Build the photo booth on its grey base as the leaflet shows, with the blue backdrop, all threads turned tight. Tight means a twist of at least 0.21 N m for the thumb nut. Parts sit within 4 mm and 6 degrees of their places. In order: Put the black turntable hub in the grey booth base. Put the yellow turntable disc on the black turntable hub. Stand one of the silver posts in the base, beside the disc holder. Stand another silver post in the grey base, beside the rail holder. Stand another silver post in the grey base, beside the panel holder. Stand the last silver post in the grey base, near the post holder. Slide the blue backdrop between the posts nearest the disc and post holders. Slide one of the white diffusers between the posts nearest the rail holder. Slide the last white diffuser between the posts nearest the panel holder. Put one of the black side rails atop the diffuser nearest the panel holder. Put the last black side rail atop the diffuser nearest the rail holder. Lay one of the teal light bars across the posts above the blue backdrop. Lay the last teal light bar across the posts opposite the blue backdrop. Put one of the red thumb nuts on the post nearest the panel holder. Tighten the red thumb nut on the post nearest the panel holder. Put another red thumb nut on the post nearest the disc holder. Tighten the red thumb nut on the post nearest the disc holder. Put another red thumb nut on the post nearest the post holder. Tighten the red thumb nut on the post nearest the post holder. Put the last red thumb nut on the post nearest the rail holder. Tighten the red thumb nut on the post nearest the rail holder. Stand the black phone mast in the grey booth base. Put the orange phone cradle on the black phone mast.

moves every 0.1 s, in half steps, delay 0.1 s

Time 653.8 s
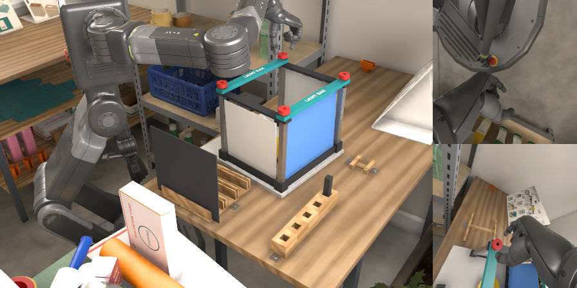C534 R545634578501600500587499550027t515517624i515576625m506543574r490540566l478539559e502599491 L396810656490568573471428563027t515483624i515424626m507456574r490460566l479461559e385683647

R499504506
R500510502
R500512500
R500512500
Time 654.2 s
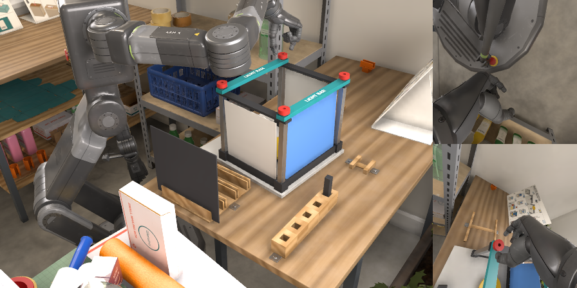C534 R545636579500600500587500549027t515517624i515576625m506543574r490540566l478539559e502599492 L396810656490568573471428563027t515483624i515424626m507456574r490460566l479461559e385683647

R500512500
R500512500
R502512500
R502512502
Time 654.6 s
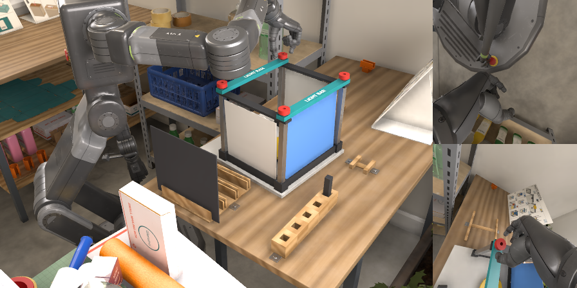C534 R545638579500600500587500549027t515517624i515576625m506543574r490540566l478539559e502600492 L396810656490568573471428563027t515483624i515424626m507456574r490460566l479461559e385683647

R500510502
hold
R500502500
hold
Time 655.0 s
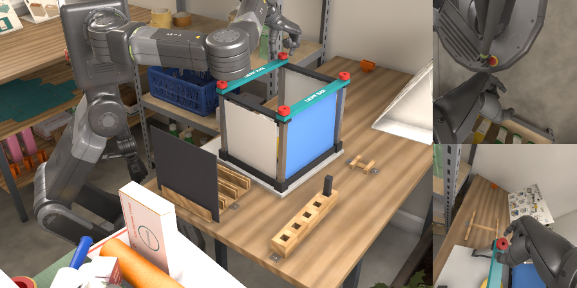C534 R545640579500600500587500549027t515517624i515576625m506543574r490540566l478539559e502601492 L396810656490568573471428563027t515483624i515424626m507456574r490460566l479461559e385683647

hold
Rt500502500i500498500
Rt500508500i500493500
Rt500502500i500497500
Rt501506499i501494499m500500499r500500499l500500499
Rt500502500i500497500m499500500r500499500l501500500
